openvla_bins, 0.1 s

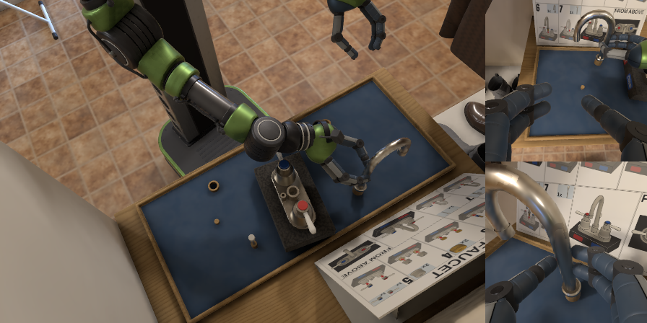R 263 23 854, 82 56 12, -50 80 -32, 15, tips 0 -19 146, 12 13 147, -12 14 147. L 268 -254 869, 38 89 25, -91 41 -7, 33, tips 0 26 146, 12 -24 147, -12 -24 146. Base. Camera 914, -12 -42 -90

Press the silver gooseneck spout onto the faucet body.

128 128 127 128 128 128 0 128 136 124 128 123 126 128 122 125 128 128 128 128 128 128 67 128 128 128 128 128 128 128 128 128 128 128 128
